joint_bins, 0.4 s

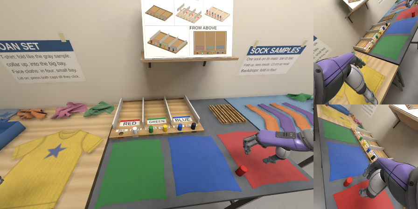R joints 96 142 -100 125 131 -35 -65, 179 -472 109, 0 0 -100, 95 30 0, 38, tips 15 20 125, 24 73 125, 6 73 125, -10 40 66. L joints 56 99 -26 123 114 -53 -27, 400 301 202, 0 0 -100, -64 77 0, 96, tips 15 12 123, 21 -106 124, 4 -106 125, -13 -107 122. Torso joints 400. Base. Head -28 36. Camera 174 -40 495, 71 -38 -59, -47 -88 0

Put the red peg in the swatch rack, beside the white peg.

128 128 128 128 128 128 128 102 128 128 128 128 128 128 128 128 128 128 128 128 128 128 128 128 128 128 127 255 128 128 128 128 128 128 128 128 128 128 128 128 128 125 156 128 128 128
